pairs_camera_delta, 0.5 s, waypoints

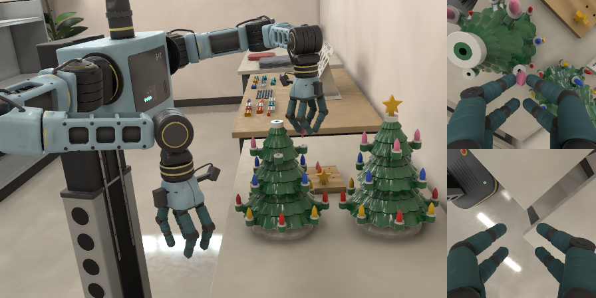R -69 174 858, 9 94 33, 66 20 -73, 38, tips 18 -27 131, 19 27 131, -19 27 131, -19 -27 131. L 216 -56 1176, 9 94 34, 82 -26 51, 10, tips 19 13 131, 19 -14 131, -19 -9 130, -19 10 130. Base. Camera 1406, -9 -94 -33

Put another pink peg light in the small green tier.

R: position x=+0 y=+0 z=+0 rotation rx=+0.0 ry=+0.4 rz=+0.0 grip=+1 thumb thumb_x=+0 thumb_y=-1 thumb_z=-1 index index_x=+0 index_y=+0 index_z=-1 middle middle_x=+0 middle_y=+0 middle_z=+0 ring ring_x=+0 ring_y=+0 ring_z=+0 | L: position x=+1 y=+12 z=-2 rotation rx=-0.4 ry=-1.0 rz=-0.6 grip=-10 thumb thumb_x=+0 thumb_y=-2 thumb_z=-1 index index_x=+0 index_y=+4 index_z=-1 middle middle_x=+0 middle_y=+1 middle_z=+0 ring ring_x=+0 ring_y=+0 ring_z=+0 | base forward=+0 left=+0 turn_left=+0.0
